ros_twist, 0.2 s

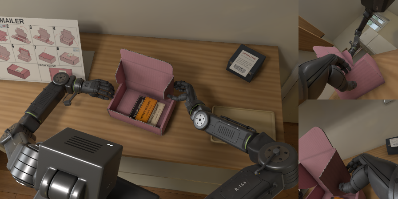R 545 8 147, 1 92 -40, 100 -1 0, 38, tips 12 12 104, 17 63 106, 3 62 105, -10 62 102, -22 64 92. L 453 255 67, 18 -74 -65, -15 63 -76, 30, tips 13 -18 105, 18 -60 105, 3 -61 105, -11 -61 102, -23 -63 92. Base. Camera 38 -197 1140, 39 24 -89, 42 -91 -6

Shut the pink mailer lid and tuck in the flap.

right_twist: {linear: {x: 0.006, y: -0.090, z: 0.110}, angular: {x: -0.27, y: -0.07, z: -0.17}}
right_gripper: {position: 0.026}
right_thumb: {thumb_x: -0.001, thumb_y: 0.036, thumb_z: 0.000}
right_index: {index_x: 0.000, index_y: -0.030, index_z: 0.000}
right_middle: {middle_x: 0.000, middle_y: -0.022, middle_z: 0.000}
right_ring: {ring_x: 0.000, ring_y: -0.025, ring_z: 0.000}
right_little: {little_x: -0.002, little_y: -0.023, little_z: 0.000}
left_twist: {linear: {x: 0.000, y: 0.000, z: 0.000}, angular: {x: 0.00, y: 0.00, z: 0.00}}
left_gripper: {position: 0.016}
left_thumb: {thumb_x: 0.000, thumb_y: 0.000, thumb_z: 0.000}
left_index: {index_x: 0.000, index_y: 0.002, index_z: 0.005}
left_middle: {middle_x: 0.005, middle_y: -0.001, middle_z: 0.005}
left_ring: {ring_x: 0.000, ring_y: 0.000, ring_z: 0.000}
left_little: {little_x: 0.000, little_y: 0.000, little_z: 0.000}
cmd_vel: {linear: {x: 0.000, y: 0.000}, angular: {z: 0.00}}
